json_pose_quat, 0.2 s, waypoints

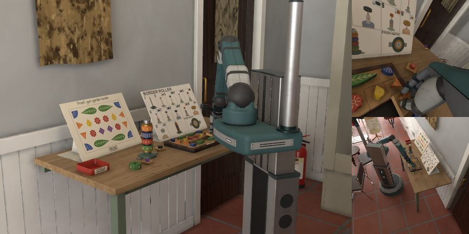R -79 -602 57, 18 -12 -98, -52 -85 1, 10, tips 15 33 124, 24 55 125, 7 60 125. Base. Camera 858 1552 674, -31 -92 -23, -95 32 0
{"arm": {"position": [-0.079, -0.602, 0.057], "rotation": [0.033, 0.957, -0.268, 0.105], "gripper": 0.010, "thumb": [0.015, 0.033, 0.124], "index": [0.024, 0.055, 0.125], "middle": [0.007, 0.060, 0.125]}, "base": [0.000, 0.000, 0.000]}

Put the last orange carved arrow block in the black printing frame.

{"arm": {"position": [-0.079, -0.602, 0.049], "rotation": [0.034, 0.957, -0.269, 0.104], "gripper": 0.000, "thumb": [0.016, 0.036, 0.123], "index": [0.023, 0.052, 0.125], "middle": [0.007, 0.059, 0.125]}}
